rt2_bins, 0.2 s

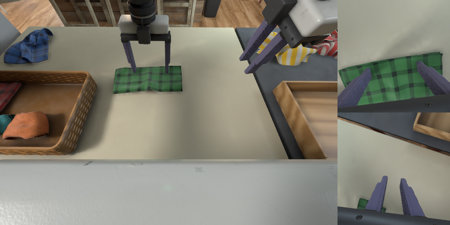R 425 -209 906, 21 0 -98, -96 -17 -21, 30. L 525 67 798, -1 1 -100, 0 -100 -1, 109. Base. Head 0 60. Camera 137 0 1144, 50 0 -87, 0 -100 0

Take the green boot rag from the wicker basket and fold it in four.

0 128 128 128 128 128 128 195 127 127 133 127 127 128 36 128 128 128 128 128
